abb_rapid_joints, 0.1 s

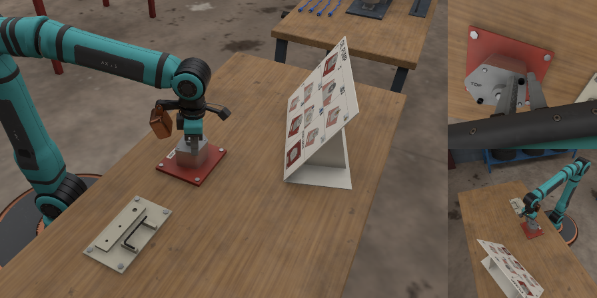R joints -25 -10 111 0 79 167, 506 209 88, -1 0 -100, 62 -79 0, 17. Camera 1056 -419 815, -44 61 -66, 81 59 1
MoveAbsJ [-25.2,-9.7,110.7,-0.1,79.2,167.1], vmax, fine, tool0;
g_MoveTo 17.4;

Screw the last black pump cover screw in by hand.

MoveAbsJ [-25.3,-9.8,110.7,-0.2,79.3,161.2], vmax, fine, tool0;
g_MoveTo 23.4;
